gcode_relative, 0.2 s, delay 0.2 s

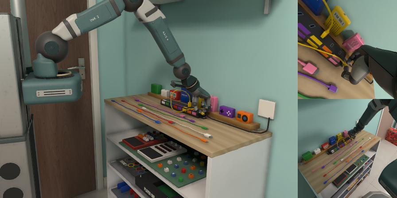R 687 -7 26, 3 -15 -99, 98 18 0, 2, tips 17 34 106, 19 58 108, 6 45 65. Base. Camera 90 -1000 376, 31 92 -24, 95 -32 1

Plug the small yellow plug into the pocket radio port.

G91 G1 X0.5 Y0.0 Z-4.7 A0.0 B0.0 C0.0 S0.0
M100 (middle) 0.0 -1.0 0.9
